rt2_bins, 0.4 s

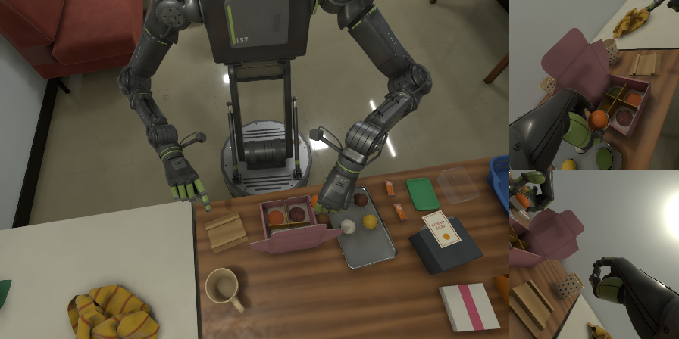R 519 -205 144, 76 12 -63, 51 49 71, 0, tips 33 78 94, 29 110 121, 5 40 64, -10 37 59, -22 37 55. L 526 133 120, -6 -11 -99, -89 46 0, 20, tips 15 -22 124, 15 -71 125, 6 -43 71, -9 -40 63, -22 -39 58. Base. Camera 795 -14 876, -45 -3 -89, 5 100 -6

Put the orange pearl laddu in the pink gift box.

0 128 127 128 128 128 128 255 128 128 128 128 128 128 128 128 128 128 128 128 128 128 128 125 61 118 126 129 105 208 128 128 128 128 128 128 128 128 128 128 128 128 128 128 128 128 128 128
